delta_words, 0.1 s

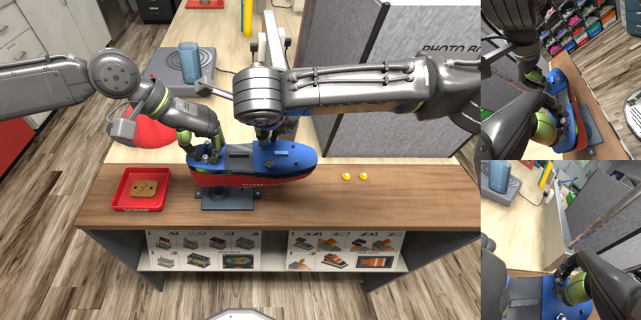R 60 379 374, 1 100 4, 45 -4 89, 14, tips 14 33 124, 24 61 126, 5 62 126, -10 43 56, -22 42 50. L -74 378 327, 4 100 0, -99 4 -14, 12, tips 12 -31 124, 26 -60 127, 7 -56 126, -10 -43 56, -22 -42 51. Base. Head 0 50. Camera 1385, 0 77 64, 100 0 0

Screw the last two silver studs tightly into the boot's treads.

R up 2 ccw 11 open 7t500496499i500504499m500504499r500500500l501499500 L left 2 up 2 near 2 tipnear 1 ccw 11 open 13t501508500i500491499m500490499r500501501l500500500 B500500500
